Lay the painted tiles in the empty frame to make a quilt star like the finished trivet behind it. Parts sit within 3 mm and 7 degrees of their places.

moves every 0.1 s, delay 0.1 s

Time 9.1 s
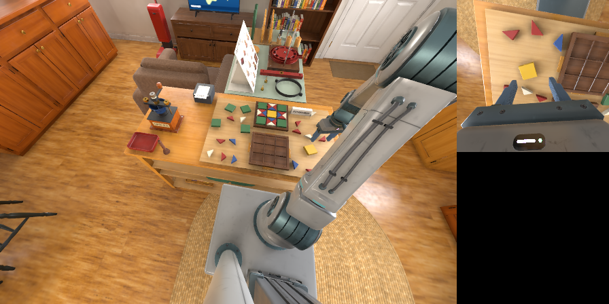C561 R611656353500600500400500493067e572534305

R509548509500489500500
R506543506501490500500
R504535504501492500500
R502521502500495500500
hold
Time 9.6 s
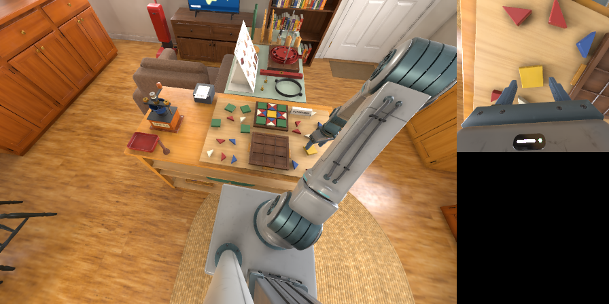C561 R614677357500600500403500476067e584548317

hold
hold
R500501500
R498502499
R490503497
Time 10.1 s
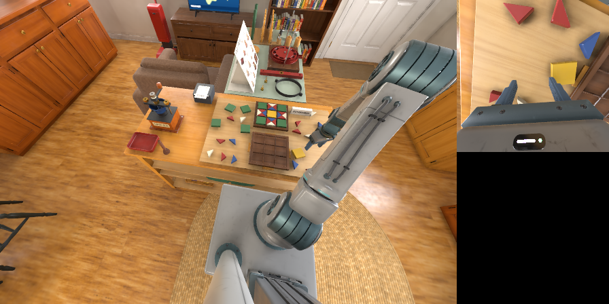C561 R615678357500600500403500475067e585549318

R482505495
R478506494500499500500
R478507493
R478506493
R480506493
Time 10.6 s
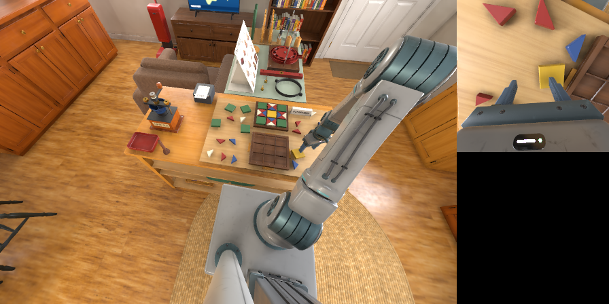C561 R607680355500600500403500475067e582548319

R488505496
R496506499
R500508500
R500510500
R500508500
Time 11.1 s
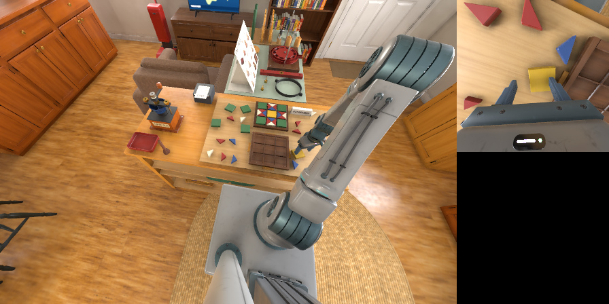C561 R601683353500600500403500475067e580548320

R500506500500500499484
R500506500500500499500
hold
hold
hold
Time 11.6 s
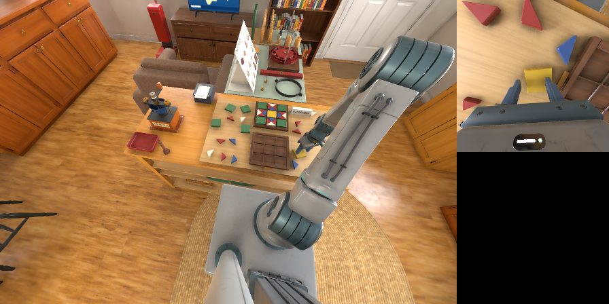C561 R601683353500600500403500474051e581548320

hold
R501498500
R500491499500500499516
R497487499
R494489498
R493494498
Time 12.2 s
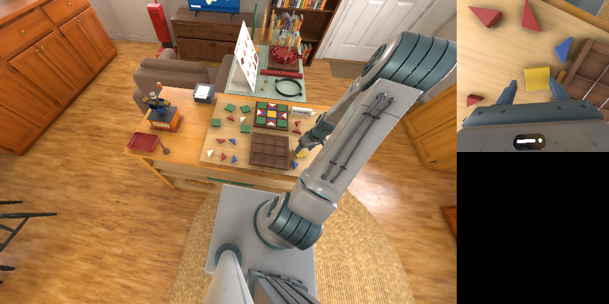C561 R601679353500600500403500474067e579546318

R493497498
hold
hold
hold
R500501500
hold
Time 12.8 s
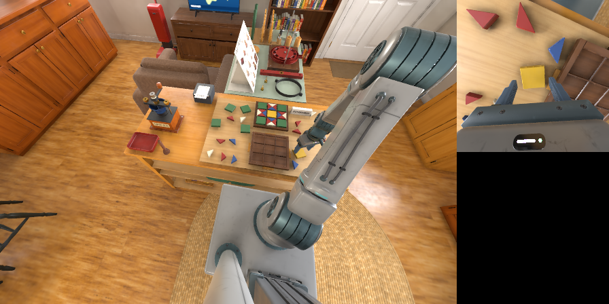C561 R598678352500600500403500475067e577544317

hold
R500502500
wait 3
R500508500
R500514500
R499517500
R500515500
R500510500
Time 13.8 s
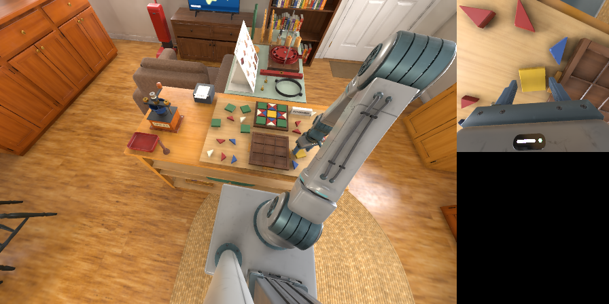C561 R598682352500600500403500475067e578546319

R500506500
hold
hold
hold
R500501500500500500484
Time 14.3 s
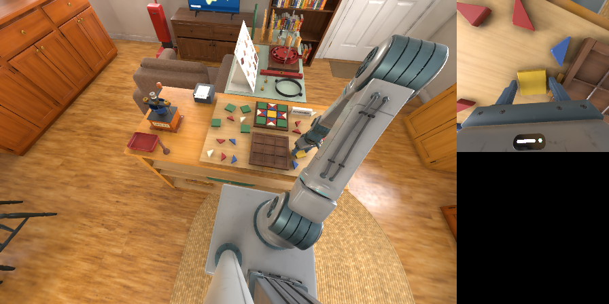C561 R598685352500600500403500474067e579548321

hold
hold
R500501500500500500493
hold
R500501500500500500504
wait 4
R500494500
R499487500
R490481501500504500500
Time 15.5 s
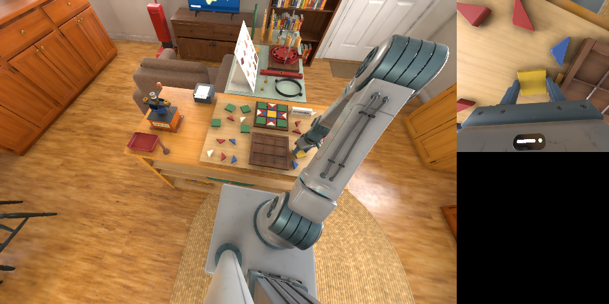C561 R598684352500600500403500474055e579548320

R478479503500509500500
R464481505500512500500
R454485505500513500500
R447492505500514500500
R445497506500514500500
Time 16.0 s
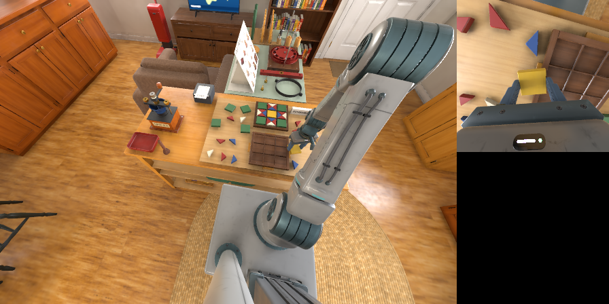C561 R585674354500600500401500489055e567540317

R447503506499514500500
R453507506500514500500
R463509504500512501500
R475508503500510501500
R488506502500506501500
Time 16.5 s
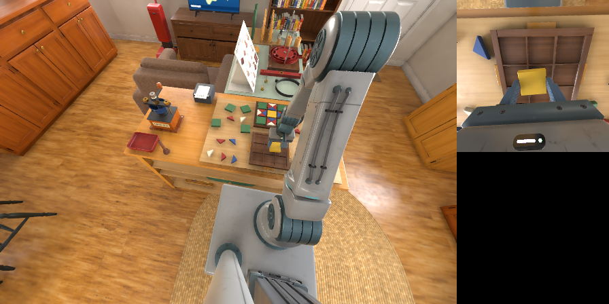C561 R562675356501600500401500511055e550539321

R496503501500503500500
hold
hold
hold
hold
R500505501
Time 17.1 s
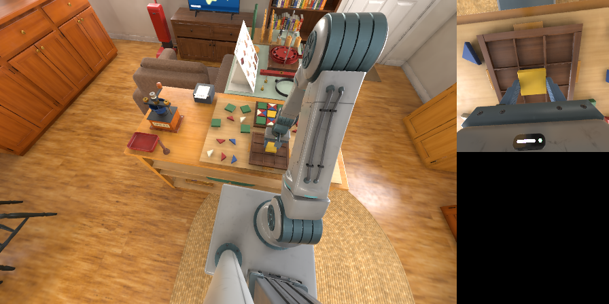C561 R558676357500600500402500518055e547540322

R499509502
R499513502
R500514501
R500512500501500500500
R500509500
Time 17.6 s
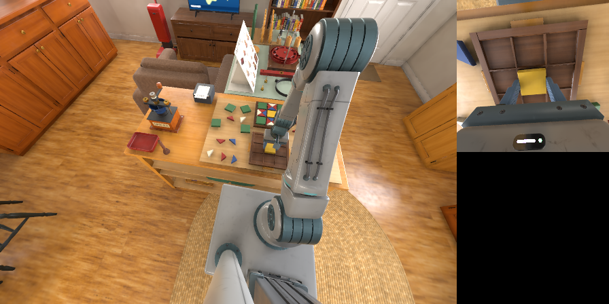C561 R558681357500600500402500518055e548543325

R500505500
R500503500
hold
hold
R500502500500500500510
R500502500500500500504
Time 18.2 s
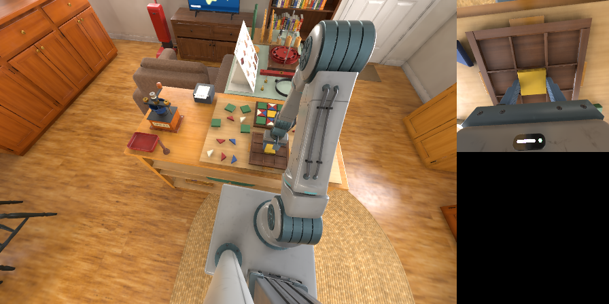C561 R557682358500600501402500518055e549544326

hold
hold
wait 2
R500495500
R499488501500499500508
R494484507
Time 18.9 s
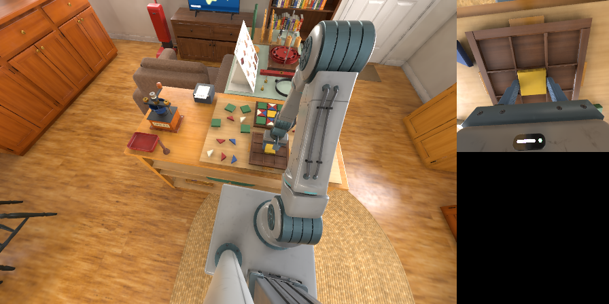C561 R557682357500600501402500518059e549544326

R486484516500498500500
R478486526499498500500
R472489533499497500500
R468493537500497500500
R467497539500497500500
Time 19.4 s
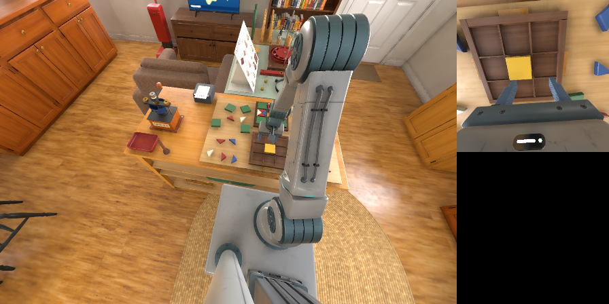C561 R550674367500600500401500515067e542541324

R466501540500497500500
R466505540500497500500
R468509538500497500500e478518514
R471512534500497500500
R477513526
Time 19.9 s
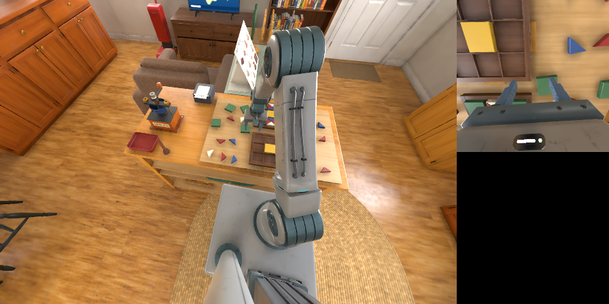C561 R533674386500600500400500510067e531549331

R485512518501498500500
R493508509
hold
hold
hold
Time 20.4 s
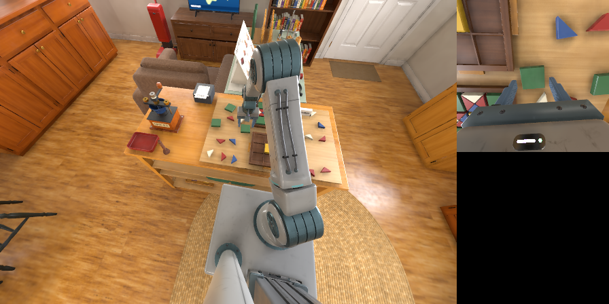C561 R526678394500600500400500507067e526556336

hold
R500506500
R500512500
R500516500
R500515500
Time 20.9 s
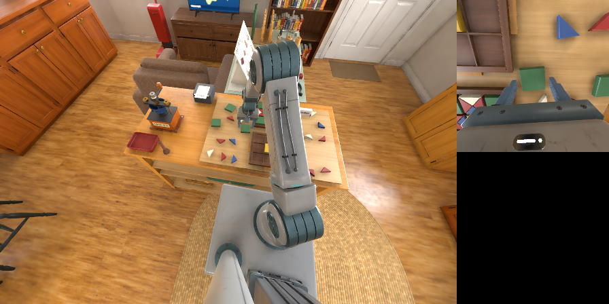C561 R526681394500600500400500507067e526557337

R500510500
R501506500
hold
hold
R500501500500500500483
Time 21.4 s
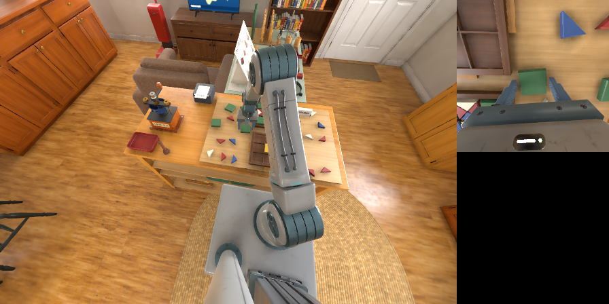C561 R526684394500600500400500507067e526560339

hold
hold
hold
hold
R500501500500500500493
R500501500500500500504
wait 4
R500494500
R501487499
R507480493500501500500
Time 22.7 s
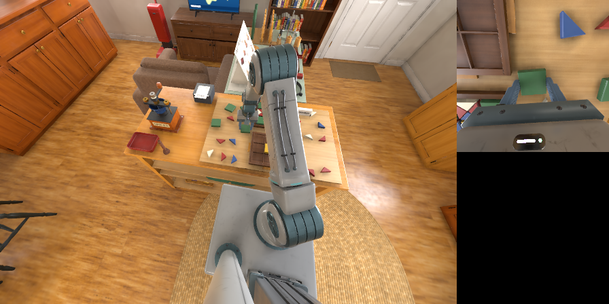C561 R526684394500600500400500507055e526559338

R514479485500503500500
R524482477500504500500
R529486471500504500500
R532495468499504500500
R530502469499504500500
